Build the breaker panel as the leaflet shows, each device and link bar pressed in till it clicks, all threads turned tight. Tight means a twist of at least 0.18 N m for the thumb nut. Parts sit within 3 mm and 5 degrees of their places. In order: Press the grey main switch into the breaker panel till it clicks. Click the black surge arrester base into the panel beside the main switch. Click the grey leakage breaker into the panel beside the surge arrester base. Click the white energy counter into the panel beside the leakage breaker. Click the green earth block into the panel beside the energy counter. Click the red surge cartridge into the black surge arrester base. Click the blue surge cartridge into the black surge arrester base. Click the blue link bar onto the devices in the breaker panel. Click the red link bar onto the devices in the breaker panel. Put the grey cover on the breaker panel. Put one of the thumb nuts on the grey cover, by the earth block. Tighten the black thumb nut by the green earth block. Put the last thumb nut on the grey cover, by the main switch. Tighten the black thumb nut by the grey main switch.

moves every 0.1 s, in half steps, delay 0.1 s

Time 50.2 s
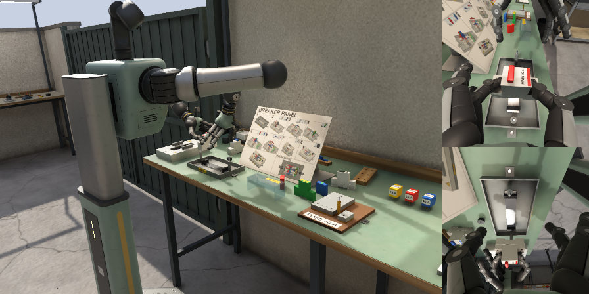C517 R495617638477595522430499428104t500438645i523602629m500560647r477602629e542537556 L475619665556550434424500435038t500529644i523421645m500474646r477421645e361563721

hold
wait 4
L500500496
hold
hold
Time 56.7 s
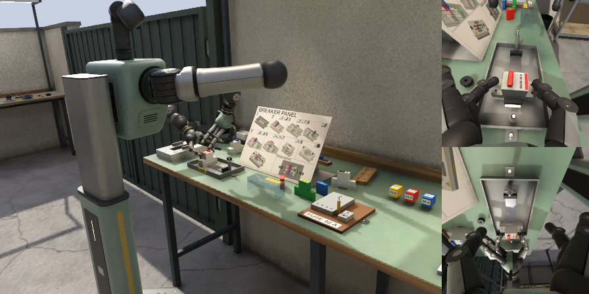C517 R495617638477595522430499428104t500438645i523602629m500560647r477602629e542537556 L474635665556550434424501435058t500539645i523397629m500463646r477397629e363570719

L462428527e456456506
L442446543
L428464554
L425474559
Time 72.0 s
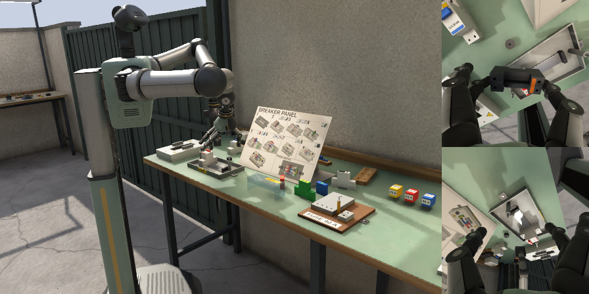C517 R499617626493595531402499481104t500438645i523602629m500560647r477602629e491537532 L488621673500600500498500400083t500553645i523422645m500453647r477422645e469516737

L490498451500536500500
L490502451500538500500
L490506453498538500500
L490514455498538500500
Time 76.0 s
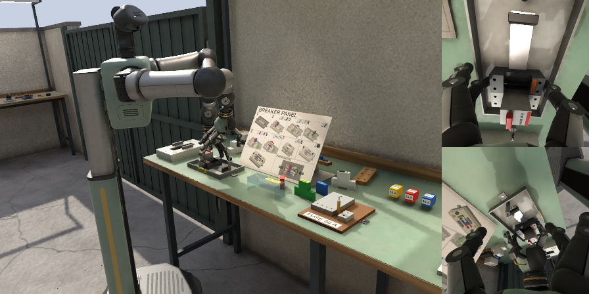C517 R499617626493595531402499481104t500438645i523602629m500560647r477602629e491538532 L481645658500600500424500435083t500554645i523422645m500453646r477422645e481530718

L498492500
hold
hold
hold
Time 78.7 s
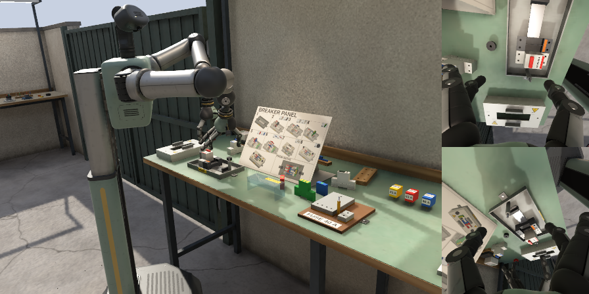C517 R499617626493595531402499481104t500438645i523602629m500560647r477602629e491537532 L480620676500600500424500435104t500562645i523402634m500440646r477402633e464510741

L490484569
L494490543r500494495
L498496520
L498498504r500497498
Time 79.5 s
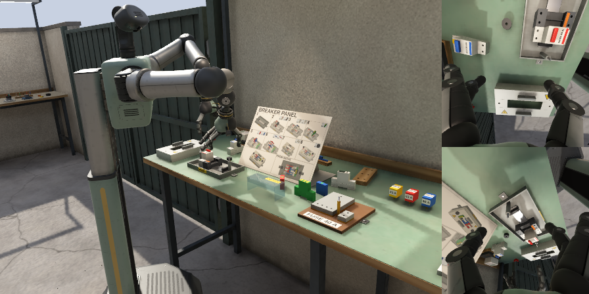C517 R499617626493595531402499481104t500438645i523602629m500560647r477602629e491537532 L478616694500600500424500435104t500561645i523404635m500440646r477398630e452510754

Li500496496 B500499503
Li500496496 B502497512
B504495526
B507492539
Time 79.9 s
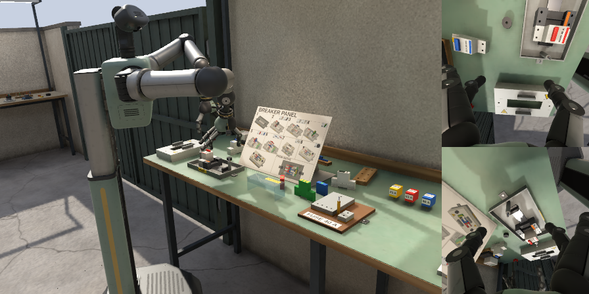C517 R499617627493595531402499479104t500438645i523602629m500560647r477602629e493537533 L477616695500600500425500434104t500561645i523401633m500440646r477398629e451510755

B509489551
B510488560
B512487568
B513486573
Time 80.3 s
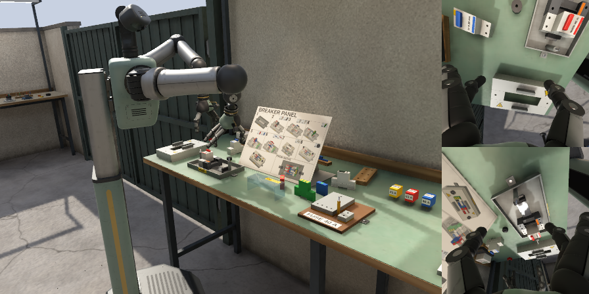C517 R503617637489595530405499468104t500438645i523602629m500560647r477602629e510537545 L473616702500600500433500425104t500561645i523401633m500440646r477398629e437510759

B513485575
B512485574
B512486572
B511487565
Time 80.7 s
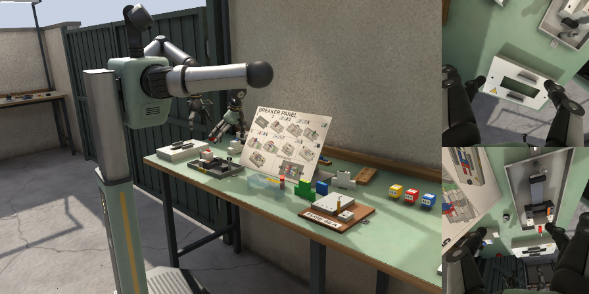C517 R506617660482595526416499445104t500438645i523602629m500560647r477602629e534537569 L461616715500600500454500411104t500561645i523401633m500440646r477398629e415510761

B510488559
B508490547
B506493534
B504496523
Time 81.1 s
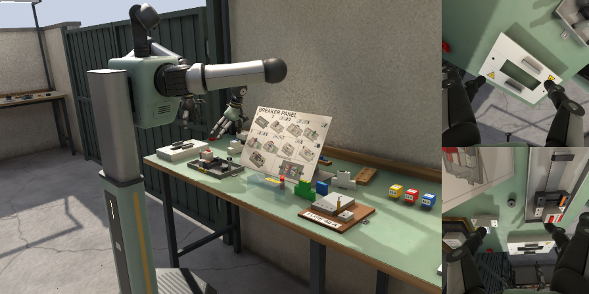C517 R505617674478595523426499432104t500438645i523602629m500560647r477602629e548537591 L452616721500600500469500405104t500561645i523401633m500440646r477398629e397510759

hold
hold
hold
hold
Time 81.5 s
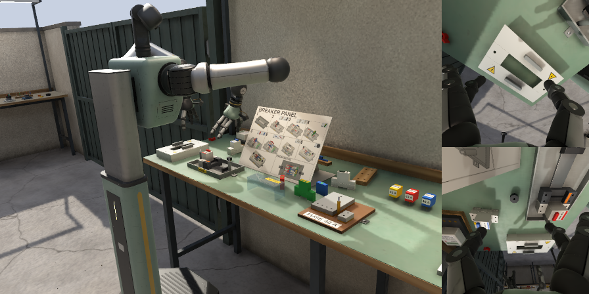C517 R504617679477595522430499428104t500438645i523602629m500560647r477602629e551537597 L448616723500600500474500403104t500561645i523401633m500440646r477398629e393510758

hold
R503502514495502494500t500502500
R505504530489506489500t500505500m500496499
R506508548482510483500t500508500m500492499e481462606
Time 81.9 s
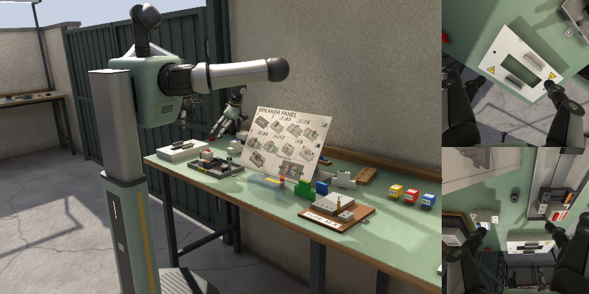C517 R504617679477595521430499429104t500439645i523602629m500560647r477602629e551537599 L448616723500600500474500403104t500561645i523401633m500440646r477398629e393510758

R507510556478512478500t500511500m500490500e467442627
R509510561476512476500m500489500e452436635
R511512559476512478500t500507500m500489500e435438632
R513512559476514478500t500505500m500495500e421444629
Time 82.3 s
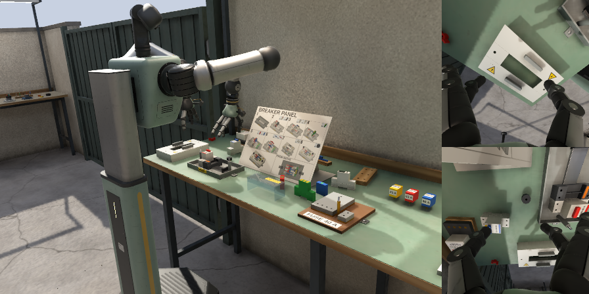C517 R507620691493600507424499435085t500448645i523602629m500551647r477602629e544527624 L448616724500600500474500403104t500561645i523401633m500440646r477398629e393510758

R513512559476514478500t500506500m500495500e413468624
R513514555476512482500t500507500m500496500e409486612
R510518547477510484500t500504500i500499501m500485499r500498502e407502603
R507518530483508487500t500497500i500501500m500499500r500500501e428510573
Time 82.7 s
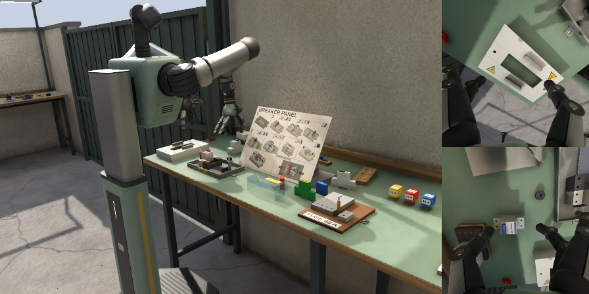C517 R510623704508599488418499443073t500453645i523602629m500544646r477602629e526518650 L448616723500600500474500403104t500561645i523401633m500440646r477398629e393510758

R501518512489506491500t500499500m500501500e456520544
R502510498t500503500
R500502496500500498500t500504500m500502500
R500498496r500502498
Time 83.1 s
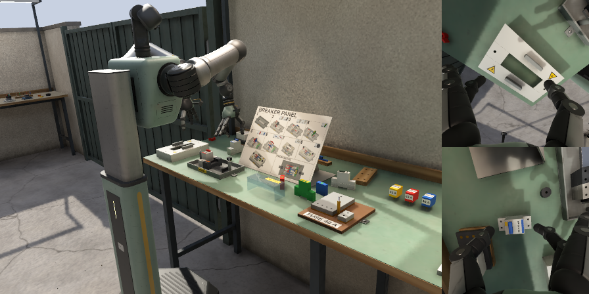C517 R511627708514597478415500447069t500454645i523602630m500541646r477601630e516521661 L448616724500600500474500403104t500561645i523401633m500440646r477398629e393510758

hold
hold
hold
hold
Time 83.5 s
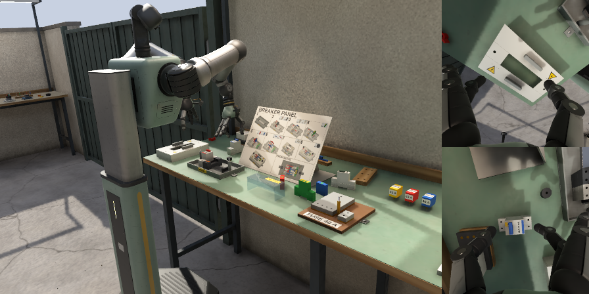C517 R511626708514597478416500447067t500457645i523602630m500541646r477601631e515521661 L448616723500600500474500403104t500561645i523401633m500440646r477398629e393510758

R498518504t500503500m500496500r500502498
R499538510500498500500t500504500m500494500
R499552506t500516498i500499501m500476496r500499500
R500552502t500502500i500501499m500499500r500502498
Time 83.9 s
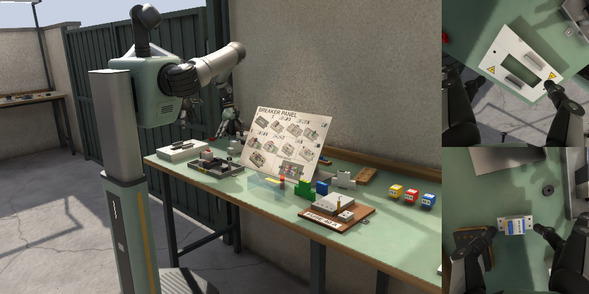C517 R510629709514597478416500446064t500458645i523602630m500540646r477601631e514524663 L448616723500600500474500403104t500561645i523401633m500440646r477398629e393510758

R500544498502500500500t500501500r500504497
R500534496m500510502r500504496
R500518496i500502498r500504497
hold
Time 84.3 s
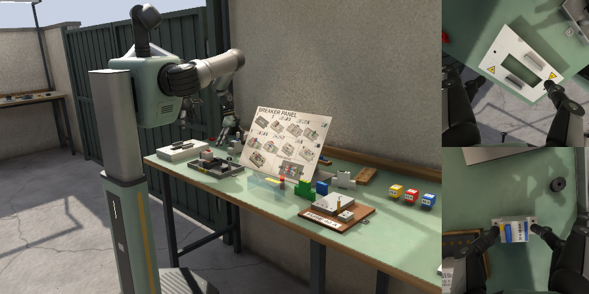C517 R510641710514597478416500446055t500463645i523601631m500536646r477601630e513531665 L448616724500600500474500403104t500561645i523401633m500440646r477398629e393510758

Rt500502500m500498500
Rt500505500m500495500
Rt500509500i500502498m500491500
Rt500511500m500488500
Rt500507499i500501499m500490498r500499501
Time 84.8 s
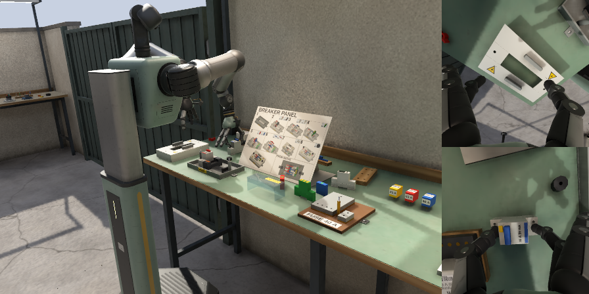C517 R510641710514597478416500446052t500465645i523601631m500535647r477603629e513531665 L448616724500600500474500403104t500561645i523401633m500440646r477398629e393510758

Rt500520494i500499501m500472490r500495505
Rt500531487i500496503m500457478r500494505
R500500496t500533485i500494505m500453473r500494505
Rt500535484i500493506m500451472r500494505
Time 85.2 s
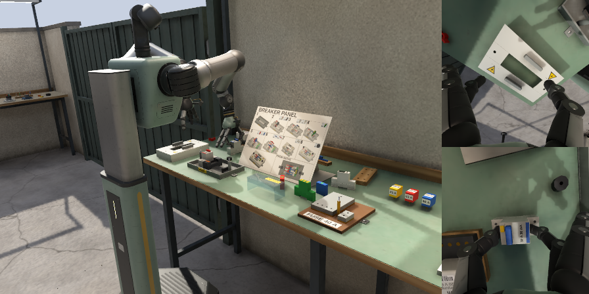C517 R510641710514597478416500446040t500470644i523600632m500528646r477601631e513531665 L448616724500600500474500403104t500561645i523401633m500440646r477398629e393510758

Ri500494505r500494505
Rt500534485i500494504r500493505
R500500498r500494504
hold
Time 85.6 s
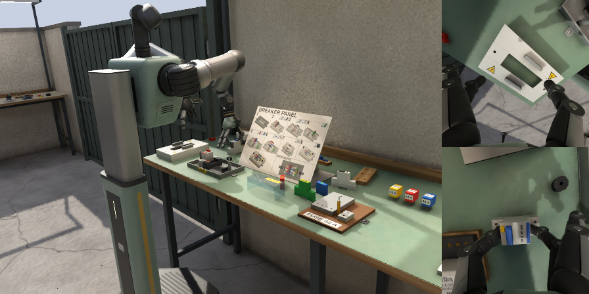C517 R510641710514597478416500446038t500472644i523592638m500527645r477593637e514531665 L448616724500600500474500403104t500561645i523401633m500440646r477398629e393510758

Ri500501499r500496503
Rr500495503
R500496496
R500474496r500499500
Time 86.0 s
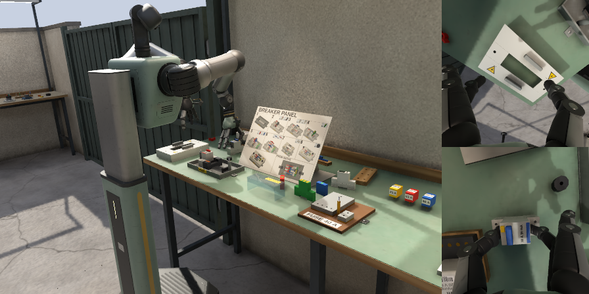C517 R511641710514597478416500446038t500472644i523584643m500527645r477588641e514532665 L448616724500600500474500403104t500561645i523401633m500440646r477398629e393510758

R500446496r500499500
R497418494r500498501
R495404486500498500500r500496502e496424482
R487412463e503416470
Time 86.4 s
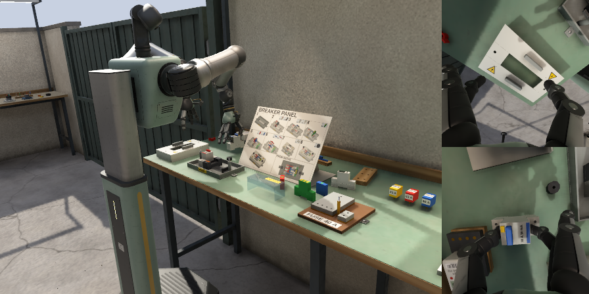C517 R510632710514597479416500446038t500472644i523584643m500527645r477584642e515525662 L448616724500600500474500403104t500561645i523401633m500440646r477398629e393510758

R478432436500496500500e520432456
R472464414r500497501e534460451
R470484406500496502500e538476453
R465496403498496502500e536486457
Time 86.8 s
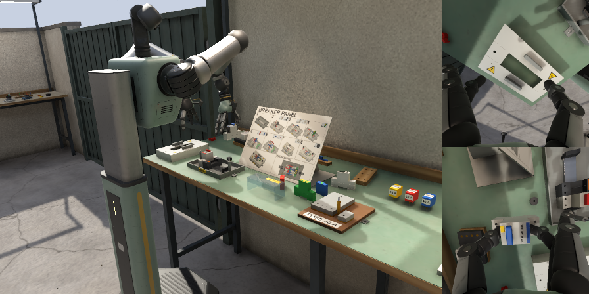C517 R506617698515597479417501444038t500472644i523584643m500527645r477581644e519510653 L448616724500600500474500403104t500561645i523401633m500440646r477398629e393510758

R465498403498496500500r500498501e533490459
R463498403500496500500e529494461
R463498403500494502500e523494464
R463498401
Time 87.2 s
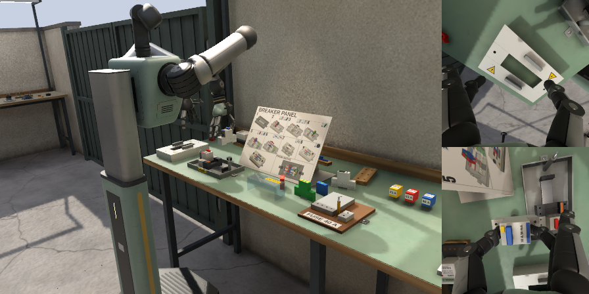C517 R499617677515597480419501441038t500472644i523584643m500527645r477578645e526507644 L448616724500600500474500403104t500561645i523401633m500440646r477398629e393510758

R465500401498496500500
R468512406498496500500
R468530414498496502500
R479556442498496502500
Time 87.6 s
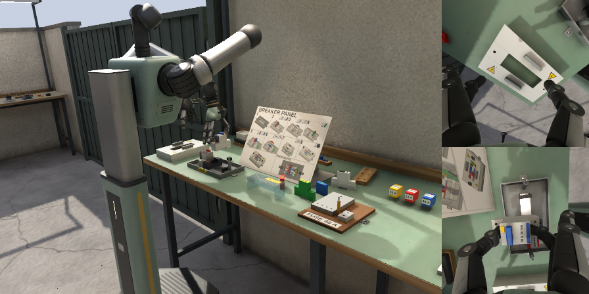C517 R493618659516597480421500438038t500472644i523584643m500527645r477578645e531507638 L448616723500600500474500403104t500561645i523401633m500440646r477398629e393510758

R489572471500496500500e503558532
R495562488500496500500e498548528
R498540498
R498518498
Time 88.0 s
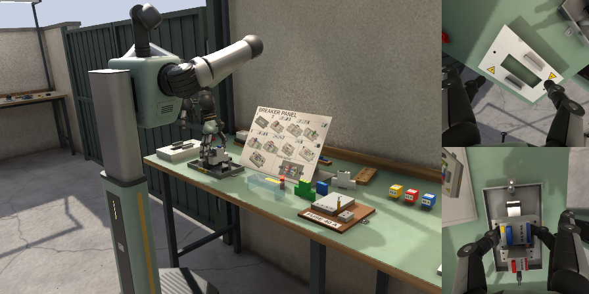C517 R489632648516597480423499436038t500472644i523584643m500527645r477578645e532518643 L448616724500600500474500403104t500561645i523401633m500440646r477398629e393510758

hold
hold
hold
hold
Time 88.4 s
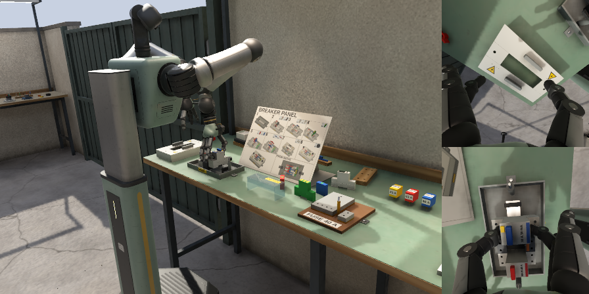C517 R489635648516597480424499436038t500472644i523584643m500527645r477578645e532520644 L448616723500600500474500403104t500561645i523401633m500440646r477398629e393510758

hold
hold
R500498500
hold
hold
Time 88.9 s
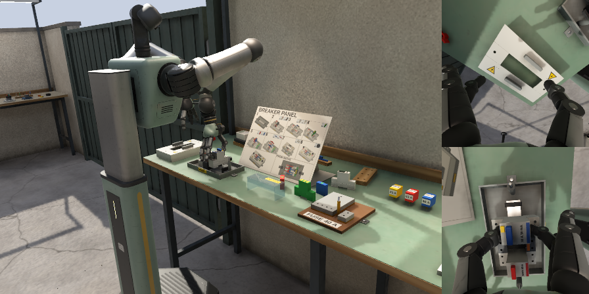C517 R489635649516597480423499436038t500472644i523584643m500527645r477578645e532520644 L448616723500600500474500403104t500561645i523401633m500440646r477398629e393510758

hold
R493508511
R488518521500498498500
R489522517
R495520507
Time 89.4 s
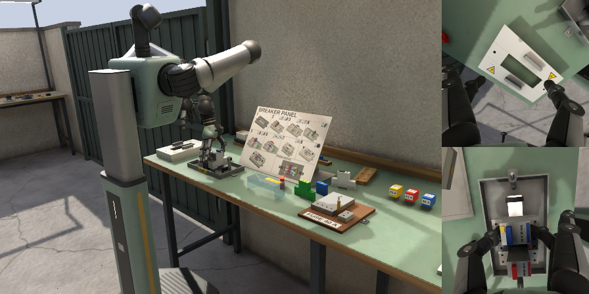C517 R488637652517597480424500435038t500472644i523584643m500527645r477578645e530522647 L448616723500600500474500403104t500561645i523401633m500440646r477398629e393510758

R498516500
R500514496
R500514498
R500520498
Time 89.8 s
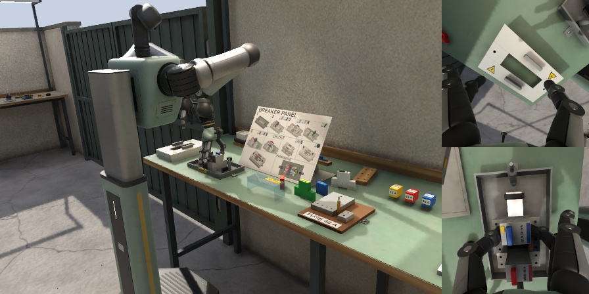C517 R487640652517597480424500435038t500472644i523584643m500528645r477578645e529525649 L448616723500600500474500403104t500561645i523401633m500440646r477398629e393510758

R502524500
R502530500
hold
R500530498
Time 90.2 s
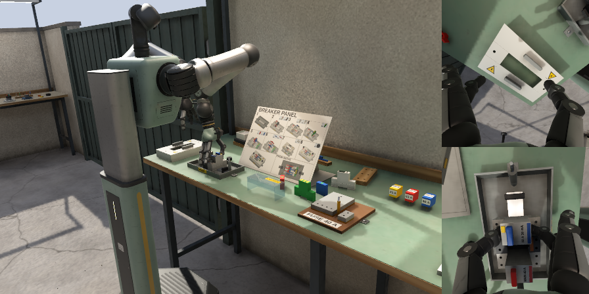C517 R487640652518596480424500435038t500473643i523584643m500529644r477578645e529526649 L448616723500600500474500403104t500561645i523401633m500440646r477398629e393510758

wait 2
R500520498
R500510498
R500500498
R500494500
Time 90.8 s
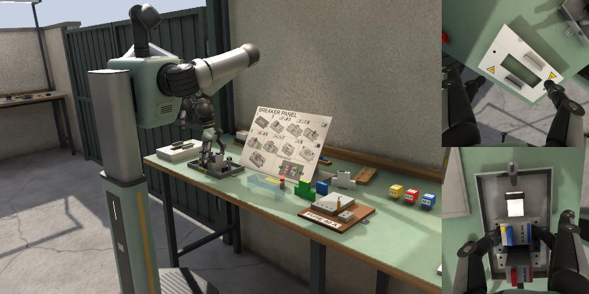C517 R487640652517597480424500435038t500473643i523584643m500529644r477578645e529526649 L448616723500600500474500403104t500561645i523401633m500440646r477398629e393510758

R500492500
hold
hold
hold
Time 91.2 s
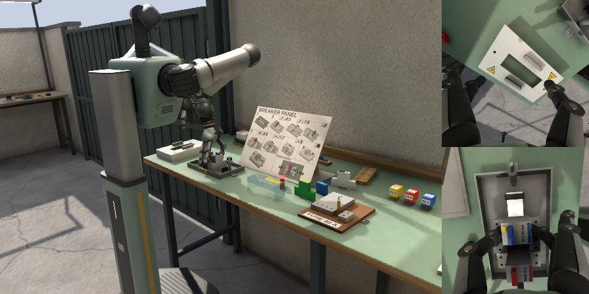C517 R487640652516597480424500435038t500473643i523584643m500529645r477578645e529526649 L448616723500600500474500403104t500561645i523401633m500440646r477398629e393510758

hold
R500498500t500517494i500502499m500471490
R500500500500502500500t500500499i500501500m500499500
Rt500499500m500500501
R500498498502498500500m500501500
R500498498t500499500
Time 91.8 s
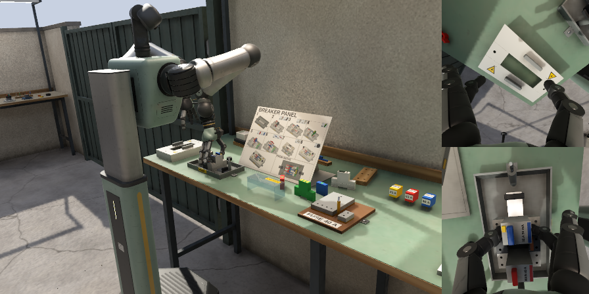C517 R487640652516597480423499436041t500472643i523584643m500530646r477578645e530526649 L448616723500600500474500403104t500561645i523401633m500440646r477398629e393510758

Rt500499500m500500499r500502499
Rt500493501i500504498m500503500r500506497
Rt500491501i500511493m500506500r500514492
Ri500512491m500507501r500516491
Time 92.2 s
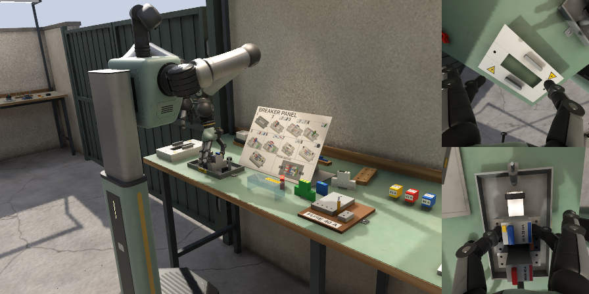C517 R487640652516597481424500435047t500469644i523587641m500533646r477581644e530525649 L448616724500600500474500403104t500561645i523401633m500440646r477398629e393510758

Ri500508494m500504501r500516490
Rt500497501m500500501r500512491
Ri500511491r500507494
hold
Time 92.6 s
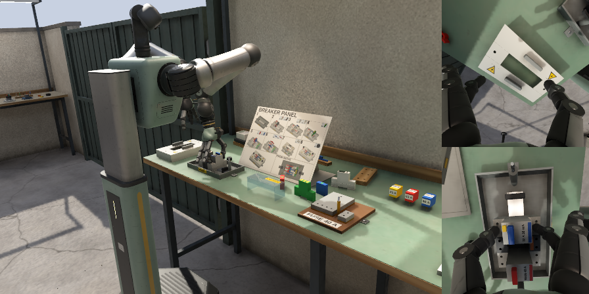C517 R487640652517597481424500435058t500462645i523593637m500538647r477598633e530525649 L448616724500600500474500403104t500561645i523401633m500440646r477398629e393510758

R500500496i500508493r500504496
hold
hold
R500476496i500501499 L483498516
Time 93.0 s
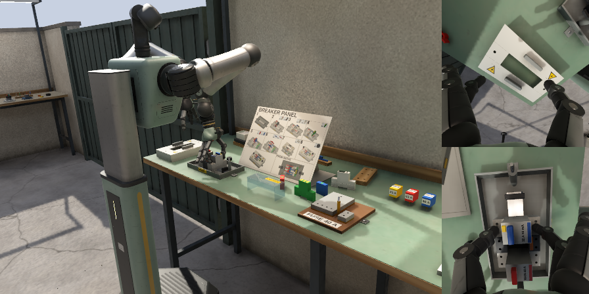C517 R487640652516597481424500435058t500461645i523602630m500537647r477598633e530525649 L448616724500600500474500403104t500561645i523401633m500440646r477398629e393510758

R500452496e499456486 L467500537
R496432498r500504496 L454500552
R496426500 L451500557
R498440500 L460500546
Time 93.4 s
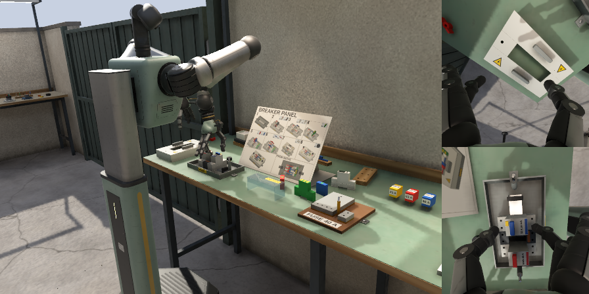C517 R487629652517597481424500435058t500461645i523602629m500537647r477598633e529517646 L441616732500600500474500403104t500561645i523401633m500440646r477398629e383512760

R500462498 L476500528
R502482496 L489498513
Rr500504496 L498498502
hold
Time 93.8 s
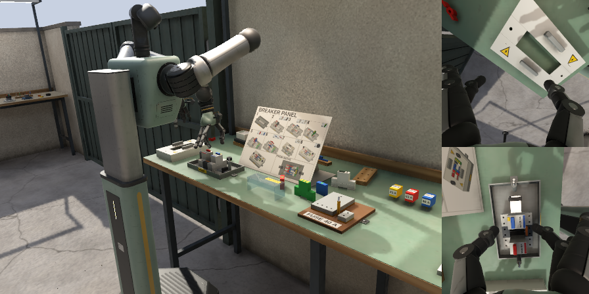C517 R487622652517597481424500435058t500461645i523602629m500537647r477597634e530510642 L436616738500600500474500403104t500561645i523401633m500440646r477398629e373514760

hold
hold
hold
Rr500504497
